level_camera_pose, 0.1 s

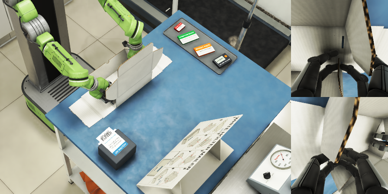R -50 1552 988, 53 82 22, 51 -51 69, 0, tips 18 -4 145, 18 5 145, -18 5 145, -18 -5 145. L 74 1561 1142, 14 98 -15, 71 1 70, 69, tips 19 75 145, 18 -10 144, -18 -6 140, -18 8 140. Base. Camera 1581, 6 84 53, 100 -7 0
R487888497553582522551449569000t500500500i500500500m500500500r500500500 L518890535514598485571501570069t500500500i500500500m500500500r500500500 B500500500

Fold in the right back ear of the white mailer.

R489888497553582522551449569000t500503498i500493497m500494497r500507497 L519893536514598485571500570073i500496503m500512494r500488494
